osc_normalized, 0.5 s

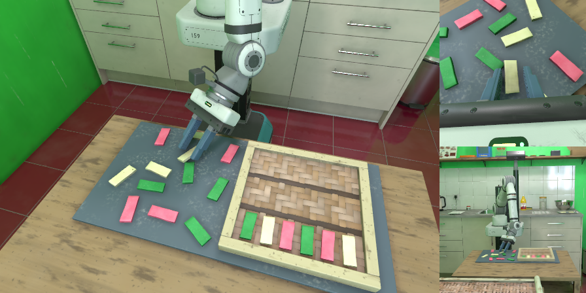R 599 112 805, 62 -35 -70, -48 -88 0, 33. Camera 955 308 1242, -64 -23 -73, -31 95 -2

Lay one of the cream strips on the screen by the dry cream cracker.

[0.000, -0.001, 0.004, 0.000, 0.000, 0.000, 0.67]
